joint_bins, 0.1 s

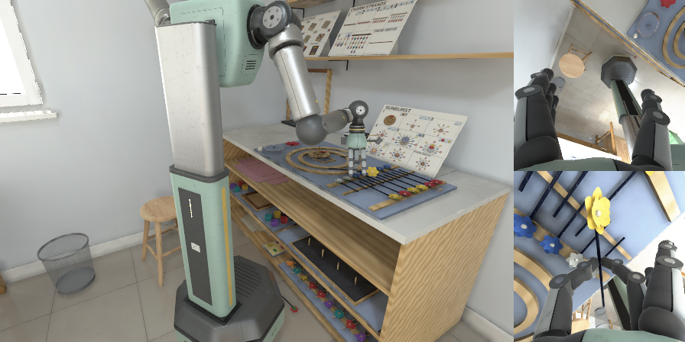R joints -19 26 7 110 62 -114 97, 285 -476 891, -15 -10 -98, -93 -34 17, 0, tips 0 -9 145, 23 89 140, 0 8 147, -23 81 144. L joints 161 52 -139 121 -84 39 -127, 410 329 1320, 0 0 -100, 0 -100 0, 126, tips 0 76 145, 23 -74 147, 0 -74 147, -23 -74 147. Torso joints 893. Base. Camera -782 -694 1308, 77 50 -38, 54 -84 -2

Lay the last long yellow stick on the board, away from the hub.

131 119 148 122 111 128 150 0 128 128 128 128 128 128 128 128 128 128 128 128 128 128 128 128 128 128 128 255 128 128 128 128 128 128 128 128 128 128 128 128 128 128 128 128
